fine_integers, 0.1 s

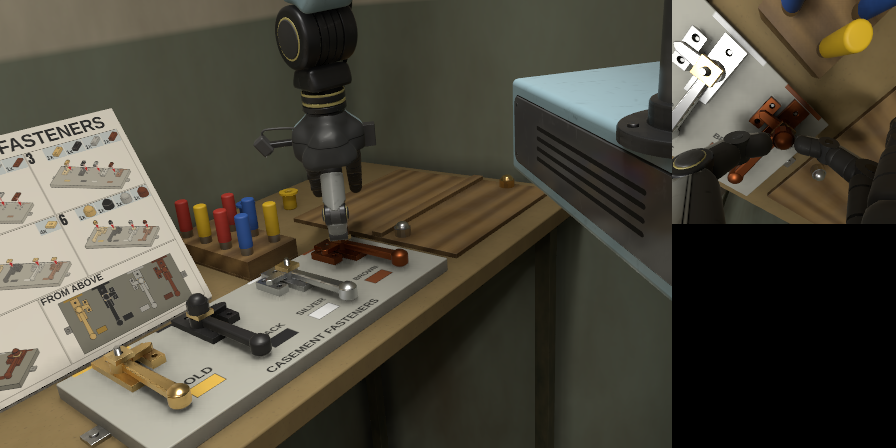R 515 386 61, 8 0 -100, 100 -6 8, 24, tips 0 -25 158, 30 123 158, 0 22 160, -30 124 157. Base. Camera -372 403 401, 94 -1 -35, -6 -99 -11
51458,38554,6110,22408,21177,840,2366,0,-2522,15759,3034,12334,15825,0,2174,16030,-3034,12377,15748,0,0,0

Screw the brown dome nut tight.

51436,38534,6063,18137,25095,922,1411,0,-2081,15758,3034,12506,15726,0,1657,16027,-3034,12428,15701,-10,3,1
